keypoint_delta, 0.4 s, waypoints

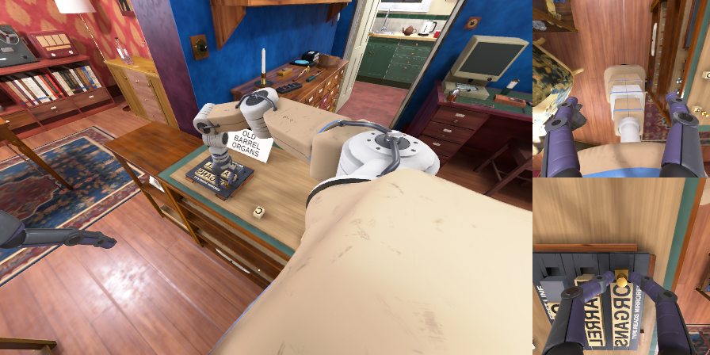R -167 563 517, 0 100 0, -57 0 -82, 19, tips 0 -18 146, 0 18 147. L -294 274 64, 0 100 0, 53 0 85, 126, tips 0 75 146, 0 -74 147. Base. Head -58 45. Camera 613, 0 71 70, 100 0 0

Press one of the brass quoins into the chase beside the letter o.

R499494500502501504500501495t500500500i500499500 L500500501500501499500501499 B500500500
